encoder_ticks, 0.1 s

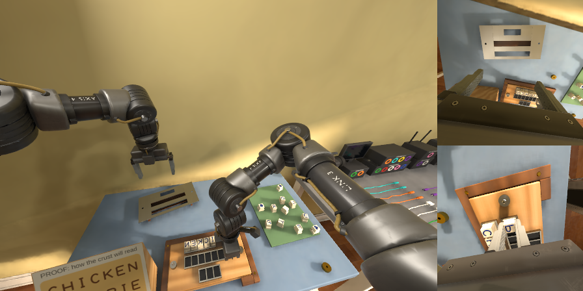R joints 93 9 -117 123 -66 -11 111, 370 -95 51, 0 0 -100, -100 0 0, 21. L joints 116 10 -117 77 -75 29 155, 597 139 264, 0 0 -100, 0 -100 0, 110. Torso joints 802. Base. Camera 138 -17 659, 83 -16 -54, -19 -98 0
3109,2148,721,3445,1295,1925,3308,21,3364,2166,722,2926,1198,2381,3809,110,802,0,0,2048

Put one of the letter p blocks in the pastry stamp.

3108,2150,721,3445,1295,1924,3307,36,3363,2165,722,2924,1198,2382,3809,110,802,0,0,2048
